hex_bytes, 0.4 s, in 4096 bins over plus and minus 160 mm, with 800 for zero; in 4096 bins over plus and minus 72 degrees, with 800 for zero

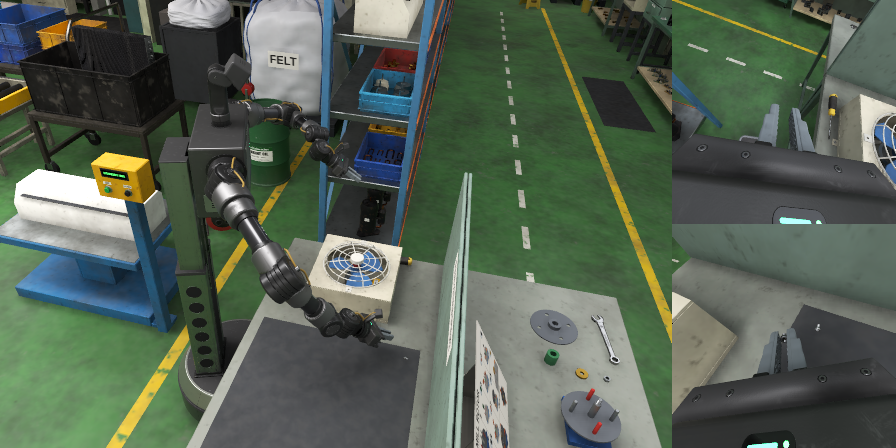R 232 1298 1118, 75 59 30, 39 -3 -92, 10. L 141 1113 1837, 81 57 -8, -9 0 -100, 16. Base. Camera 1363, 2 60 80, 100 -4 0

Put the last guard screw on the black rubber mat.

60985A9317FC82582AEE0800800800800800800DAD800800800
